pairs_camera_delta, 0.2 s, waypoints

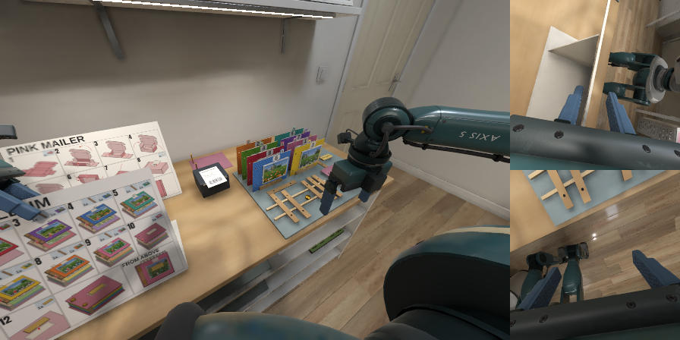R 220 79 416, 0 80 61, 94 -21 27, 110. L -430 77 336, 64 66 38, 44 9 -89, 37. Base. Camera 513, 0 -80 -61

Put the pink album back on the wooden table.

L: position x=+0 y=+0 z=+0 rotation rx=-0.1 ry=-0.1 rz=+0.0 grip=+14 | base forward=+0 left=+0 turn_left=+0.0
